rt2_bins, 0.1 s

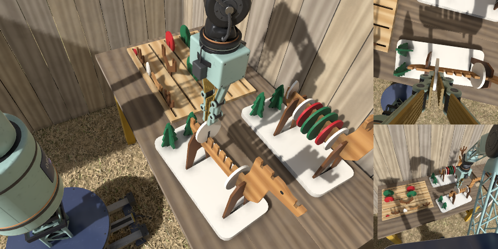R 642 -273 307, 0 1 -100, 10 -99 -1, 7. Base. Camera 336 -698 875, 31 57 -76, 89 -46 1

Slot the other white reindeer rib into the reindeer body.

0 128 128 121 128 128 128 255 128 128 128
